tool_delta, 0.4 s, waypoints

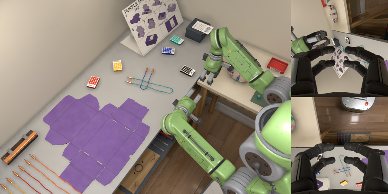R 295 1034 845, 0 100 0, -57 0 -82, 20, tips 18 -18 131, 18 17 131, -18 17 131, -18 -18 131. L 193 1007 715, 38 47 79, -51 82 -25, 20, tips 18 18 130, 18 -18 130, -18 -18 130, -18 18 130. Base. Camera 2043, 0 81 58, 100 0 0

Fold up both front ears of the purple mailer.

R500500500500500500501t500500500i500500500m500500500r500500500 L511605422451525500501t500500500i500499500m500499500r500501500
